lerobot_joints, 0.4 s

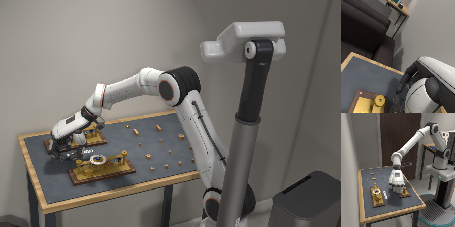R joints -1 36 87 33 52 -101, 720 139 50, 0 1 -100, 53 85 0, 0, tips 24 52 155, 26 78 157, 9 64 90, -15 60 80, -31 60 73. Torso joints 537. Base. Camera -537 833 1067, 63 -60 -49, -66 -75 8
{"j1.pos": -1.2, "j2.pos": 36.4, "j3.pos": 86.8, "j4.pos": 32.7, "j5.pos": 51.9, "j6.pos": -100.8, "grip.pos": 0, "thumb_x.pos": 24.3, "thumb_y.pos": 51.6, "thumb_z.pos": 154.6, "index_x.pos": 26.3, "index_y.pos": 77.7, "index_z.pos": 157.1, "middle_x.pos": 9.0, "middle_y.pos": 63.9, "middle_z.pos": 89.6, "ring_x.pos": -14.6, "ring_y.pos": 60.0, "ring_z.pos": 80.0, "little_x.pos": -31.2, "little_y.pos": 59.5, "little_z.pos": 72.6, "t1.pos": 536.8, "forward.pos": 0.0, "left.pos": 0.0, "turn_left.pos": 0.0}

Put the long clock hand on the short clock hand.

{"j1.pos": 0.3, "j2.pos": 25.5, "j3.pos": 100.4, "j4.pos": 36.1, "j5.pos": 39.5, "j6.pos": -86.4, "grip.pos": 0, "thumb_x.pos": 24.6, "thumb_y.pos": 58.4, "thumb_z.pos": 151.6, "index_x.pos": 27.2, "index_y.pos": 71.5, "index_z.pos": 154.0, "middle_x.pos": 9.0, "middle_y.pos": 63.4, "middle_z.pos": 89.9, "ring_x.pos": -14.9, "ring_y.pos": 60.3, "ring_z.pos": 79.6, "little_x.pos": -30.2, "little_y.pos": 58.6, "little_z.pos": 73.1, "t1.pos": 536.8, "forward.pos": 0.0, "left.pos": -0.2, "turn_left.pos": 0.0}
